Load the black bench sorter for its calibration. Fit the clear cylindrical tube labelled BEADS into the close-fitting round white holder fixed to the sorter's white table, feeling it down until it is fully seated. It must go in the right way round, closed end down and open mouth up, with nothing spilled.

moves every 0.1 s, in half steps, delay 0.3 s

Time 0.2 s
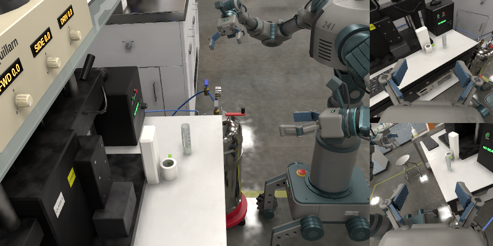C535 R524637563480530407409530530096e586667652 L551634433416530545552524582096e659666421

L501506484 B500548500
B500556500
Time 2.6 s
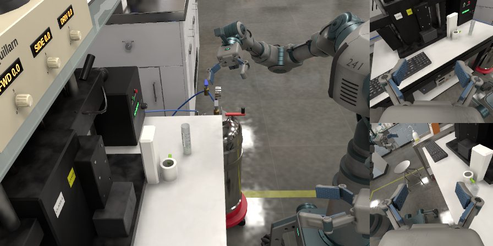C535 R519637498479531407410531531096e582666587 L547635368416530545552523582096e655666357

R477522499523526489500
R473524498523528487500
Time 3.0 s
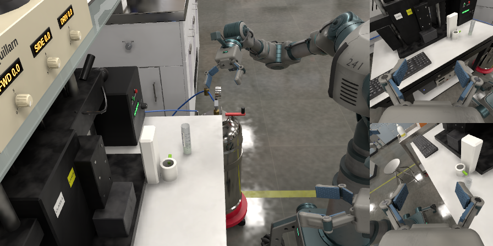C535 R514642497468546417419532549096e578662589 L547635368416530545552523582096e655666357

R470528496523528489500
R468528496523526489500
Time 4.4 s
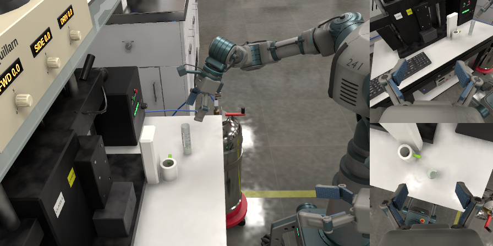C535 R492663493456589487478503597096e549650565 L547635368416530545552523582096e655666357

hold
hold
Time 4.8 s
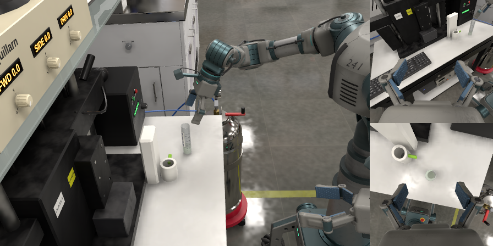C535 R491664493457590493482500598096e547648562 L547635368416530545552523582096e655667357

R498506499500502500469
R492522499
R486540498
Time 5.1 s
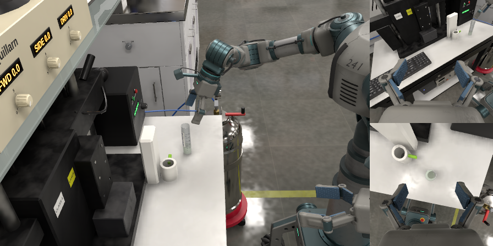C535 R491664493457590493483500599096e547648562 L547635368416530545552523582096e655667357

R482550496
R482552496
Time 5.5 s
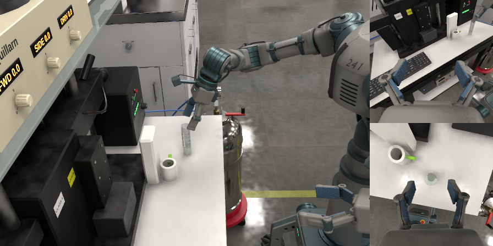C535 R488672493458590493483500599065e548651561 L547635368416530545552523582096e655667357

R492526497
R496514501499500502500
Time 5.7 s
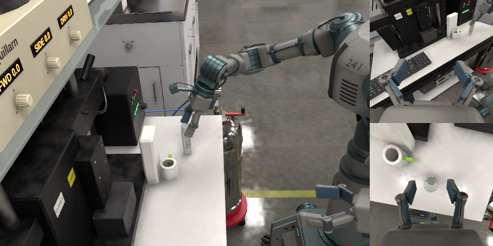C535 R486678492458590493483500599065e548653561 L547635368416530545552523582096e655666357

R499504502
hold
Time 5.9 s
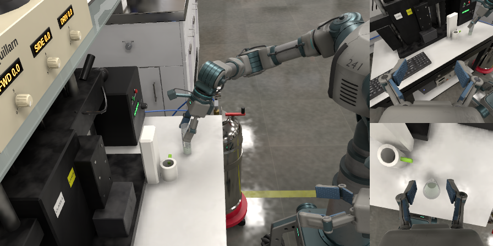C535 R485681492458591493483500599059e549654560 L547635368416530545552523582096e655666357

hold
R502498501500500500460
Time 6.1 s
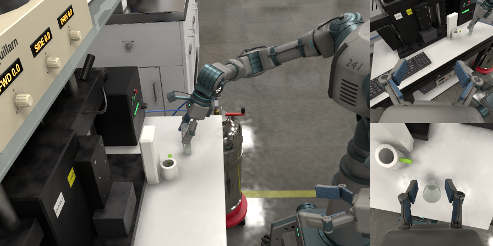C535 R485682492458590493483500599058e549655560 L547635368416530545552523582096e655667357

R502498501500500500460
R501496503500500500460
R501496503
hold
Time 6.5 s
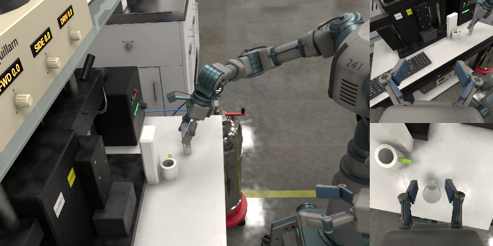C535 R485683491458590493483500599058e549655560 L547635368416530545552523582096e655667357

hold
R504498501500500500470
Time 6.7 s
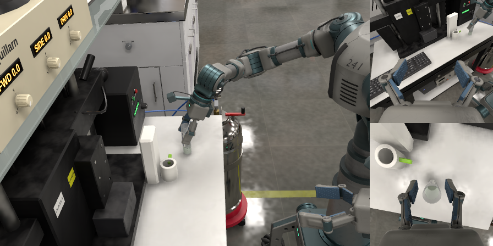C535 R485682492458590493483500599058e549655560 L547635368416530545552523582096e655667357

hold
hold
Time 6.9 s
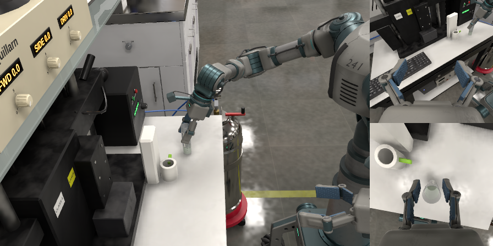C535 R485682492458590493483500599039e549655560 L547635368416530545552523582096e655667357

hold
hold
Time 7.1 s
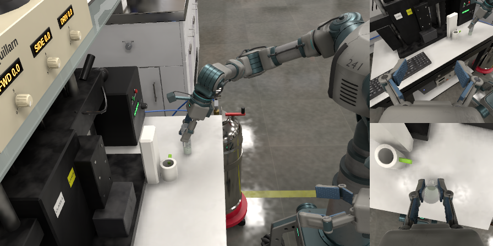C535 R485682491458590493483500599027e549655560 L547635368416530545552523582096e655667357

hold
hold
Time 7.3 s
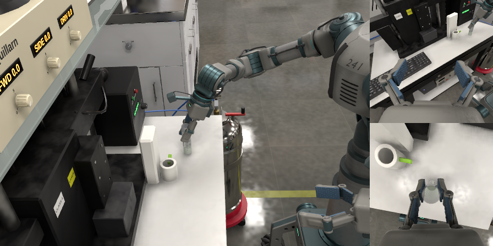C535 R485682491458590493483500599027e549655560 L547635368416530545552523582096e655667357

hold
R501496503
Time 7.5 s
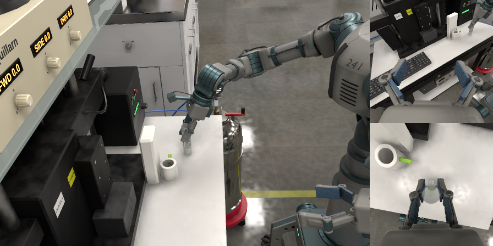C535 R485683492458590493483500599027e549655560 L547635368416530545552523582096e655667357

hold
hold
R504494501
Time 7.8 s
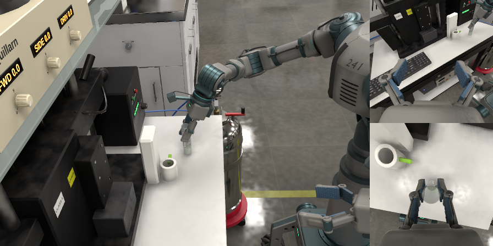C535 R485682492458590493483500599027e549655560 L547635368416530545552523582096e655667357

hold
R502492501
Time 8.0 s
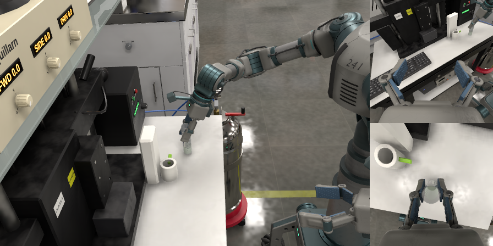C535 R485682492458590493483500599027e549655560 L547635368416530545552523582096e655667357

R501472498
R497448495500502500500
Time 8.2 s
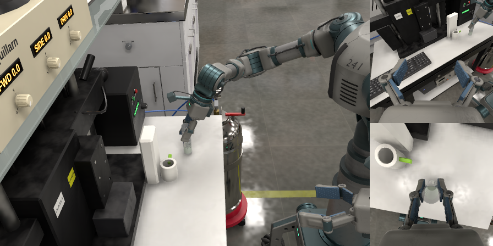C535 R485682492458590493483500599027e549655560 L547635368416530545552523582096e655667357

R491424482500508500500
R486414466500514500500e460444455
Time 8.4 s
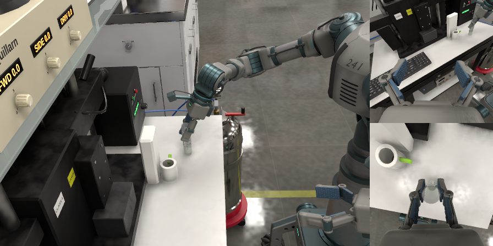C535 R485680491458590493483500599027e548654560 L547635368416530545552523582096e655667357

R473430441500516500500e454434434
R463456420500516500500e457446412
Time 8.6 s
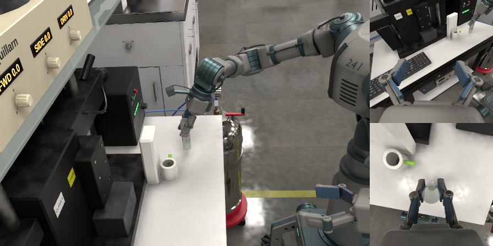C535 R484672490458590494486500599027e545650557 L547635368416530545552523582096e655667357

R457478412499516502500 L502498501
R460492417499514504500
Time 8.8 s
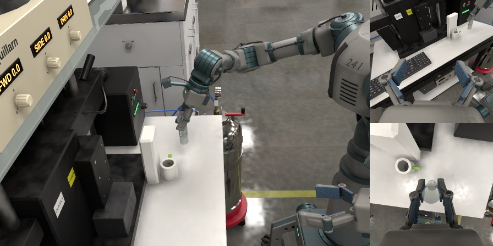C535 R481665483458591497492500600027e540643550 L547635368416530545552523582096e655666357

R472504438499510504500
R483512463
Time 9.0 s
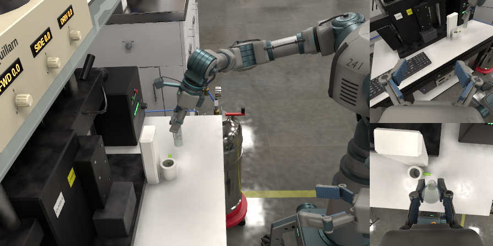C535 R476662474458591500498500600027e537638539 L547635368416530545552523582096e655667357

R492510485
hold
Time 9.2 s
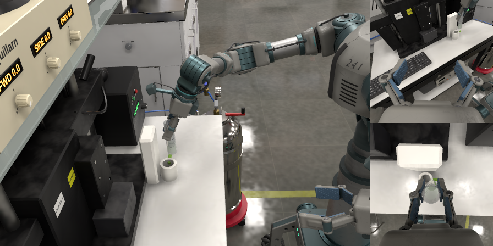C535 R473662467458591501502500600027e536637534 L546635367416530545552523582096e655667357

hold
hold
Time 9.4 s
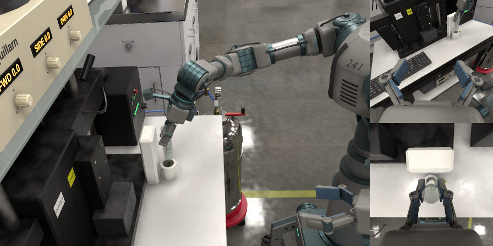C535 R471664464457590501503500600027e535637529 L547635367416530545552523582096e655666357

hold
hold
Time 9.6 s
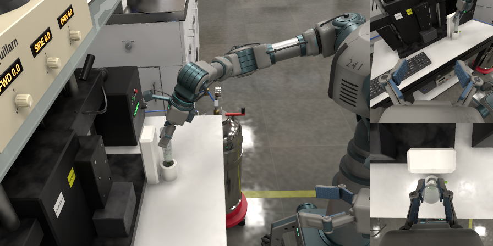C535 R471664464457590501503500600027e535637529 L547635368416530545552523582096e655666357

R500504500
R498510499
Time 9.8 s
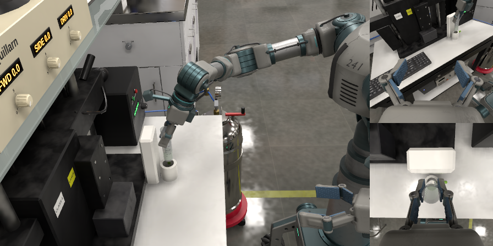C535 R471665464457590501503500600027e535637529 L547635368416530545552523582096e655666357

R499516502
R501522503
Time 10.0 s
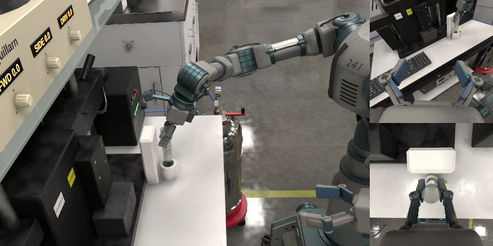C535 R471665464457590501503500600027e535637529 L547635368416530545552523582096e655666357

R501528503
R502532501
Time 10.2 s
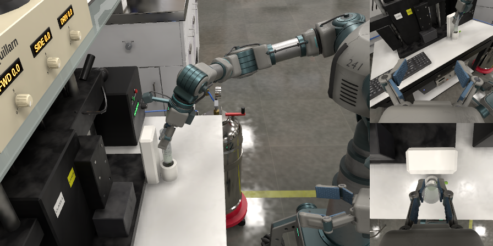C535 R471667464457590501503500600027e536638529 L547635368416530545552523582096e655666357

R502534501
R503532503
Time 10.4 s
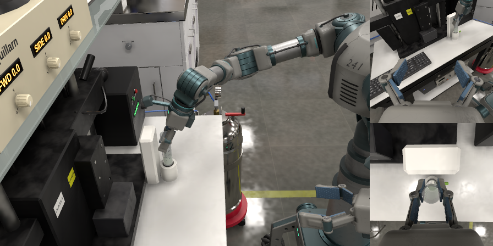C535 R471671464457590501503500600027e536640529 L547635368416530545552523582096e655666357

R503528503
R502524501
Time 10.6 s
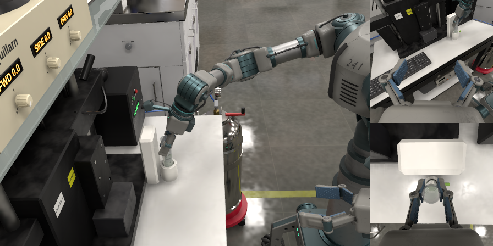C535 R471675463457590501503500600027e537642529 L547635368416530545552523582096e655666357

R502520501
R502516501
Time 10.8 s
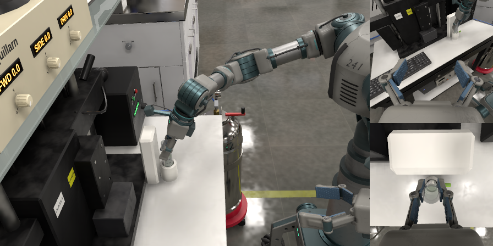C535 R471678464457590501502500600027e537643529 L547635368416530545552523582096e655666357

R503508503
R503504503
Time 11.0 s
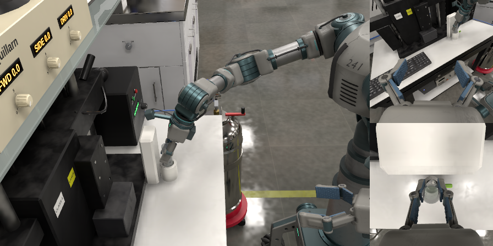C535 R471681464457590501503500600027e538645529 L547635368416530545552523582096e655666357

hold
hold
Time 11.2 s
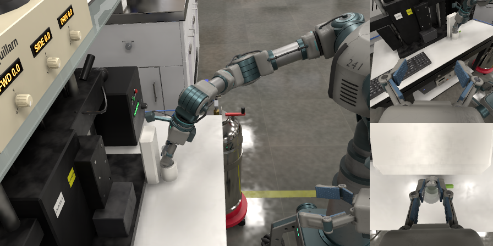C535 R471682464456590501502500600027e538645529 L547635368416530545552523582096e655666357

R501504503501500498526
hold
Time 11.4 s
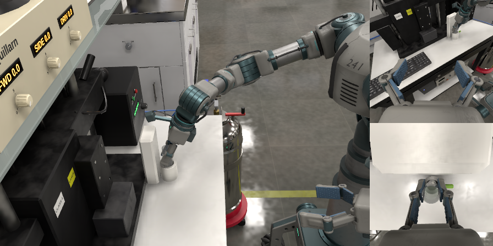C535 R471682464456590501502500600027e538645529 L547635368416530545552523582096e655666357

hold
R504496501
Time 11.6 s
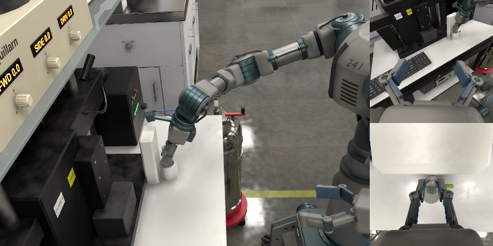C535 R471682464457590501502500600029e538645529 L547635368416530545552523582096e655666357

hold
hold
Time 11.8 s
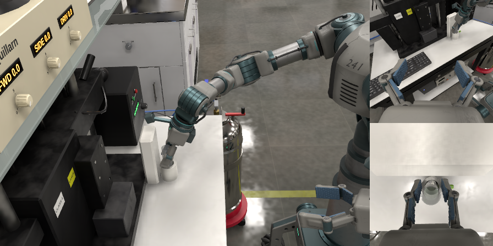C535 R470683464457590501503500600051e538645529 L546635368416530545552523582096e655666357

R508484503500500500505
R518462502
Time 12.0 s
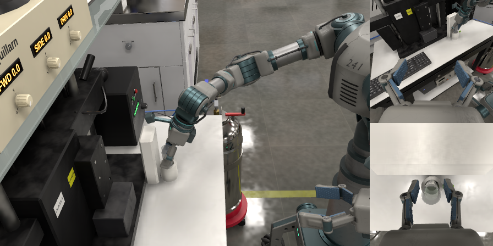C535 R471683464457590501502500600053e538645529 L547635368416530545552523582096e655666357

R532440500500500500540
R544428500500500500540
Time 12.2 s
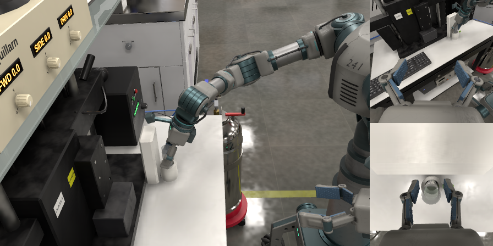C535 R471682464457590501502500600053e538645529 L547635368416530545552523582096e655666357

R552424500500500500540e491464516
R556428502500500500540e487446521
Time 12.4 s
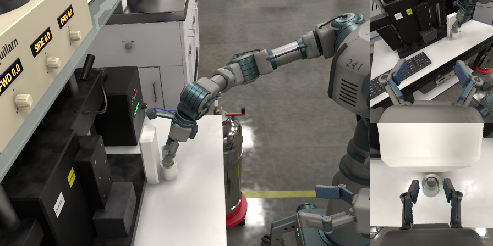C535 R473678464457590501502500600053e538644530 L547635368416530545552523582096e655666357

R554436501e487438519
R546448502e491444514
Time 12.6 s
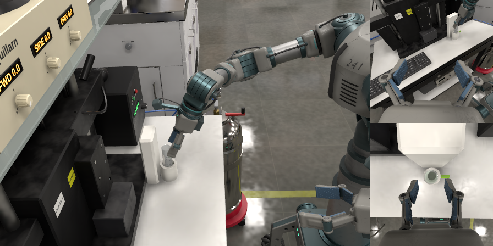C535 R480668463457590501502500600070e536640533 L547635368416530545552523582096e655667357

R533466502e494460506
R516484503
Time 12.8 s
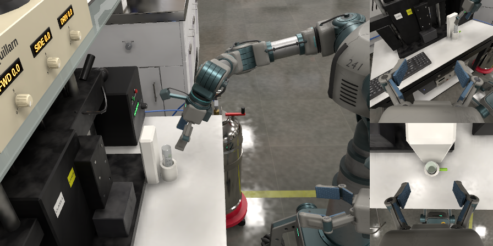C535 R485661463456590501502500600096e535633536 L547635368416530545552523582096e655667357

hold
hold
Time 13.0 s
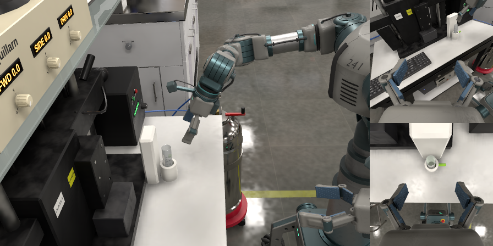C535 R489657463456590501502500600096e534629537 L547635368416530545552523582096e655666357

hold
hold
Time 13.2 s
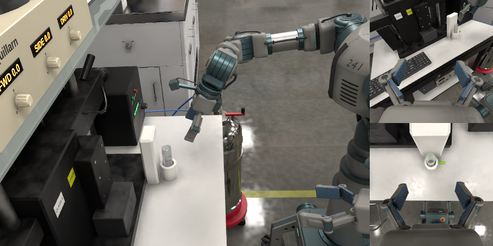C535 R489657464457590501502500600096e534628537 L547635368416530545552523582096e655667357

hold
hold
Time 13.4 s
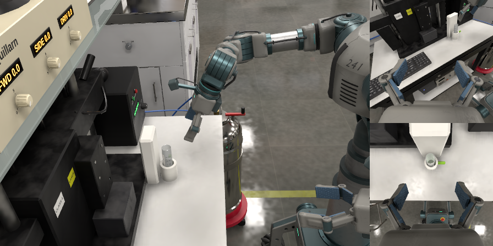C535 R489657463457590501502500600096e534628537 L547635368416530545552523582096e655667357

hold
hold
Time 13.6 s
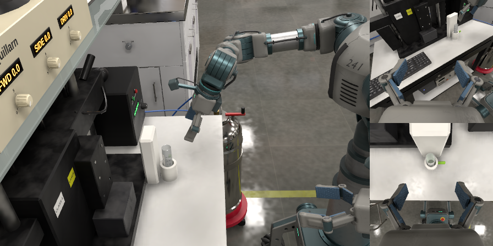C535 R489657463457590501502500600096e534628537 L547635368416530545552523582096e655667357

hold
hold
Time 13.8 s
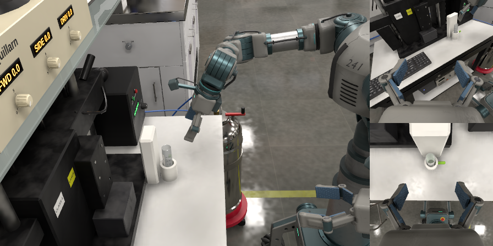C535 R489657463457590501502500600096e534628537 L547635368416530545552523582096e655667357

hold
hold
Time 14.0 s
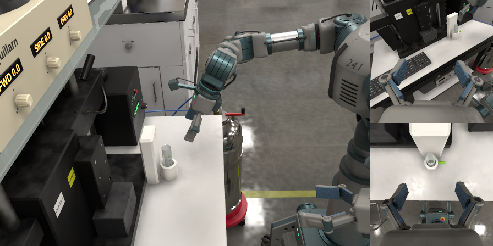C535 R489657463457590501502500600096e534628537 L547635368416530545552523582096e655667357

hold
hold
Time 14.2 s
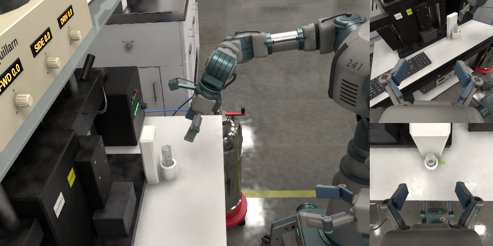C535 R489657463457590501502500600096e534628537 L547635368416530545552523582096e655667357

hold
hold
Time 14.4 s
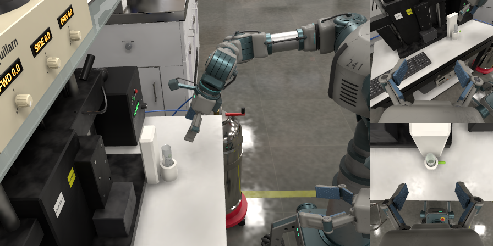C535 R489657463457590501502500600096e534628537 L547635368416530545552523582096e655667357

hold
hold
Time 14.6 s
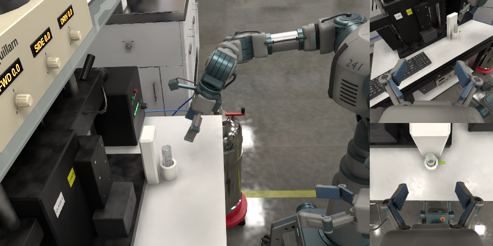C535 R489657463457590501502500600096e534628537 L547635368416530545552523582096e655667357

done
